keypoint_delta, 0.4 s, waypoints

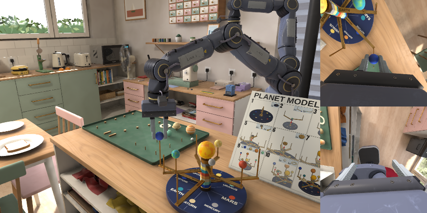R 423 70 1429, 0 100 0, 48 0 88, 110. L -11 327 741, 0 100 0, -100 0 -5, 28. Base. Camera 1317, -1 29 96, 100 3 0

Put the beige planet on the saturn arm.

R500500500499500500499500500 L500501500489501499511501500 B500500500
